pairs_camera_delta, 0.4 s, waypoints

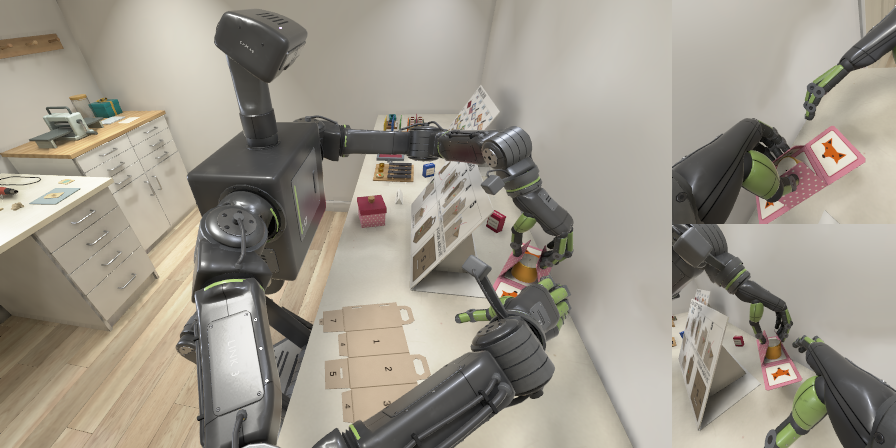R 291 136 548, 1 19 98, 93 -35 6, 96, tips 15 -36 106, 21 130 107, 4 130 108, -13 131 105, -30 123 86. L 390 65 613, 5 82 57, -73 -36 57, 32, tips 16 -22 124, 21 -69 125, 4 -69 125, -12 -67 122, -28 -66 109. Base. Camera 641, -7 -81 -59

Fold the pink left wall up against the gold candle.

R: position x=-5 y=+4 z=-7 rotation rx=+0.4 ry=+0.2 rz=-0.2 thumb thumb_x=+0 thumb_y=+0 thumb_z=+0 index index_x=+0 index_y=-1 index_z=-1 middle middle_x=+0 middle_y=+0 middle_z=+0 ring ring_x=+0 ring_y=+0 ring_z=+0 little little_x=+0 little_y=+2 little_z=-2 | L: position x=-6 y=+3 z=-7 rotation rx=+0.4 ry=+0.3 rz=-0.3 grip=-14 thumb thumb_x=+0 thumb_y=-20 thumb_z=-5 index index_x=+0 index_y=+11 index_z=-3 middle middle_x=+0 middle_y=+6 middle_z=-2 ring ring_x=+0 ring_y=+3 ring_z=-1 little little_x=+0 little_y=+0 little_z=+0 | base forward=+3 left=+8 turn_left=+0.2
